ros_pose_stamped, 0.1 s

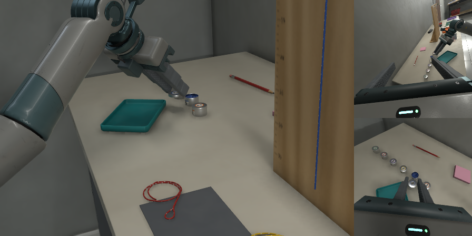R 730 -134 852, 60 36 -72, 52 -86 0, 32. L 698 239 1096, 54 -78 -32, -84 -49 -24, 128. Camera 464 -948 1140, 29 88 -39, 94 -34 -7
right_pose: {position: {x: 0.7298, y: -0.1341, z: 0.8522}, orientation: {x: -0.893, y: -0.248, z: -0.362, w: 0.101}}
right_gripper: {position: 0.0316}
left_pose: {position: {x: 0.6982, y: 0.2394, z: 1.0960}, orientation: {x: 0.667, y: -0.463, z: 0.548, w: 0.202}}
left_gripper: {position: 0.1280}

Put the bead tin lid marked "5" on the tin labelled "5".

right_pose: {position: {x: 0.7399, y: -0.1348, z: 0.8478}, orientation: {x: -0.892, y: -0.247, z: -0.364, w: 0.100}}
right_gripper: {position: 0.0248}
left_pose: {position: {x: 0.6982, y: 0.2396, z: 1.0959}, orientation: {x: 0.666, y: -0.463, z: 0.548, w: 0.202}}
